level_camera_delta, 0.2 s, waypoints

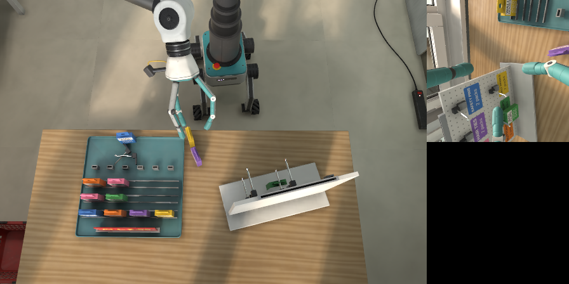R -61 828 299, 11 72 -68, 46 57 68, 72, tips 0 -43 199, 37 21 199, -37 21 200. Base. Camera 1139, 0 95 30, 100 0 0

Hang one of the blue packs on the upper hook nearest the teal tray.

R436536527513516490501t500500500i501500500m500500500 B500500500
